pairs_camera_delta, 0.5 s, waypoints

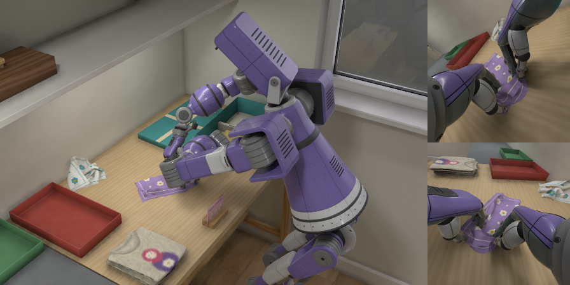R -133 111 2098, 34 89 30, -84 43 -34, 0, tips 14 40 124, 22 51 126, 4 51 124, -12 47 122. L -98 154 2053, -4 81 59, 98 -9 19, 36, tips 14 -19 125, 21 -70 126, 4 -70 126, -13 -71 121. Base. Camera 1281, 0 -83 -55

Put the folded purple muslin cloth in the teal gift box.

R: position x=+0 y=+0 z=+0 thumb thumb_x=+6 thumb_y=+31 thumb_z=-16 index index_x=-4 index_y=-20 index_z=-10 middle middle_x=+1 middle_y=-7 middle_z=-4 ring ring_x=+0 ring_y=+0 ring_z=+0 | L: position x=-4 y=+2 z=+0 rotation rx=-0.2 ry=-0.2 rz=+0.3 grip=-20 thumb thumb_x=+0 thumb_y=-10 thumb_z=+0 index index_x=+0 index_y=+11 index_z=+0 middle middle_x=+0 middle_y=+12 middle_z=+0 ring ring_x=+0 ring_y=+10 ring_z=+0 | base forward=+0 left=+0 turn_left=+0.0
